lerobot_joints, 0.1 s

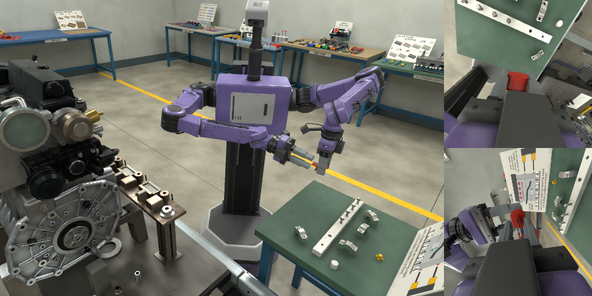R joints 91 19 81 111 -9 37 -7, 473 197 275, 50 85 -16, -8 -13 -99, 26. L joints 139 46 47 101 91 97 -109, 499 245 267, 0 0 -100, 87 -50 0, 41. Torso joints 667. Base. Camera 1385 -78 823, -87 -4 -49, -6 100 3
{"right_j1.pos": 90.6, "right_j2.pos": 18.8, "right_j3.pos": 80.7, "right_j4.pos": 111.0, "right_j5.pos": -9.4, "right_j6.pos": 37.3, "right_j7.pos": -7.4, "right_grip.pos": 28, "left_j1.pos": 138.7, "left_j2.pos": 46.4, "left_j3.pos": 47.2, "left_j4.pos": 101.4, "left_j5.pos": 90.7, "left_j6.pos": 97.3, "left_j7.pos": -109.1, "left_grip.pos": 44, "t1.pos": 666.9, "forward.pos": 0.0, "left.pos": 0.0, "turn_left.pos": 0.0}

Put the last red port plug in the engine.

{"right_j1.pos": 90.0, "right_j2.pos": 15.6, "right_j3.pos": 80.8, "right_j4.pos": 106.7, "right_j5.pos": -9.1, "right_j6.pos": 36.2, "right_j7.pos": -7.0, "right_grip.pos": 28, "left_j1.pos": 138.7, "left_j2.pos": 46.4, "left_j3.pos": 47.2, "left_j4.pos": 101.4, "left_j5.pos": 90.7, "left_j6.pos": 97.3, "left_j7.pos": -109.1, "left_grip.pos": 33, "t1.pos": 666.9, "forward.pos": 0.0, "left.pos": 0.0, "turn_left.pos": 0.0}
